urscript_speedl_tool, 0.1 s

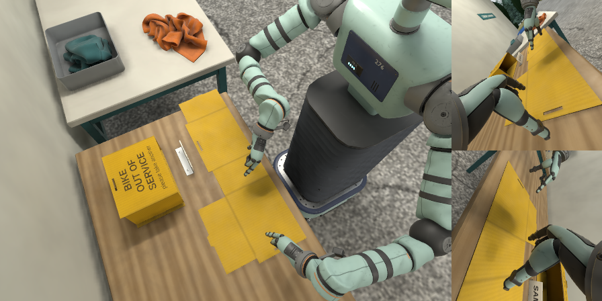R 34 857 396, -42 91 5, -15 -2 -99, 61, tips 13 -11 103, 13 89 104, 5 37 63. L 121 863 122, -13 98 12, 73 18 -66, 61, tips 13 11 103, 13 -89 104, 6 -37 62. Base. Camera 924, -4 89 45, 100 5 0

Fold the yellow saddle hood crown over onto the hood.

speedl(in_tool([0.013, 0.002, 0.025, 0.00, 0.00, 0.00]), a=5) # right
rq_move(64) # right
set_thumb([0.000, 0.000, 0.000]) # right
set_index([0.000, 0.000, 0.000]) # right
set_middle([0.000, 0.000, 0.000]) # right
speedl(in_tool([-0.001, 0.003, 0.029, 0.00, 0.00, 0.00]), a=5) # left
rq_move(84) # left
set_thumb([0.000, -0.039, 0.005]) # left
set_index([0.000, 0.046, -0.001]) # left
set_middle([0.000, 0.000, 0.000]) # left
set_base([0.000, 0.000, 0.00])
